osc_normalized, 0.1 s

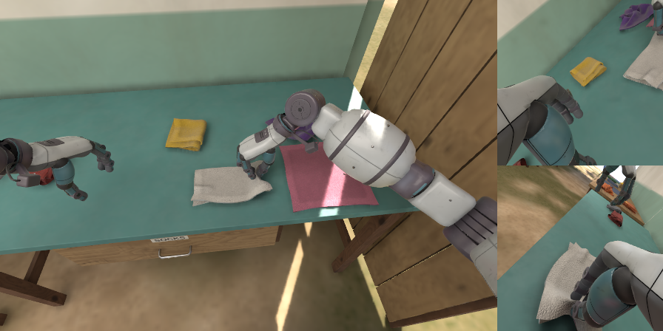R 622 -71 859, 1 2 -100, 1 100 2, 1, tips 21 43 154, 30 64 155, 5 65 154. L 576 346 945, 0 0 -100, -92 39 0, 71, tips 21 -13 153, 30 -104 155, 6 -104 155. Base. Head -6 52. Camera 183 -8 1451, 62 -6 -78, -10 -99 0

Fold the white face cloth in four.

[0.001, 0.044, 0.036, 0.000, 0.000, 0.000, 1.00, 0.000, 0.000, 0.000, 0.000, 0.000, 0.000, 0.000, 0.000, 0.000, 0.000, 0.000, 0.000, 0.000, 0.000, 0.000, -0.19, 0.000, 0.000, 0.000, 0.000, 0.000, 0.000, 0.000, 0.000, 0.000, 0.000, 0.000, 0.000, 0.000, 0.000]
